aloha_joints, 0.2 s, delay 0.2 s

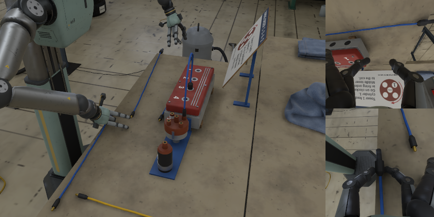R joints 35 70 -84 121 -33 0 116, 284 -146 817, -4 67 -74, 100 7 1, 19, tips 0 -19 145, 23 102 129, 0 18 147, -23 102 130. L joints 85 91 -92 122 -56 -12 14, 490 420 1004, 47 -10 -88, 22 98 0, 45, tips 0 32 145, 23 -103 129, 0 -31 146, -23 -102 129. Torso joints 799. Base. Camera 865 -1123 1682, -25 77 -59, 95 30 -1
[1.483, 1.586, -1.606, 2.128, -0.982, -0.209, 0.247, 0.36, 0.000, 0.032, 0.145, 0.023, -0.103, 0.129, 0.000, -0.031, 0.146, -0.023, -0.102, 0.129, 0.618, 1.224, -1.467, 2.113, -0.573, -0.003, 2.026, 0.15, 0.000, -0.019, 0.145, 0.023, 0.102, 0.129, 0.000, 0.018, 0.147, -0.023, 0.102, 0.130, 0.799, 0.000, 0.000, 0.000]

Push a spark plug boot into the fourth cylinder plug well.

[1.483, 1.586, -1.606, 2.128, -0.982, -0.209, 0.247, 0.36, 0.000, 0.033, 0.145, 0.023, -0.103, 0.129, 0.000, -0.031, 0.146, -0.023, -0.102, 0.130, 0.618, 1.223, -1.468, 2.112, -0.574, -0.004, 2.027, 0.00, 0.000, 0.006, 0.133, 0.023, 0.094, 0.137, 0.000, -0.019, 0.126, -0.023, 0.095, 0.136, 0.799, 0.000, 0.000, 0.000]
